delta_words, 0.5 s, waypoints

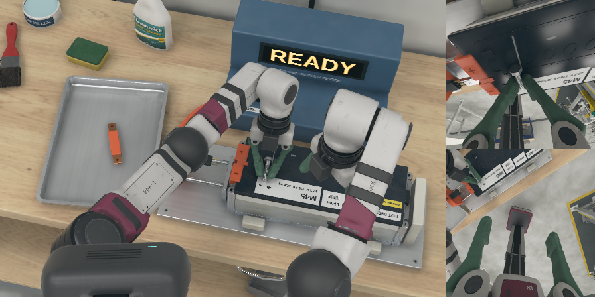R 198 1036 604, 0 100 0, 54 0 -84, 100. L 120 1319 816, -6 94 -33, 98 0 -18, 8. Camera 1440, 2 83 55, 100 -2 0

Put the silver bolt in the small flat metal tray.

R away 1 L right 1 up 44 away 6 tipaway 0 close 8
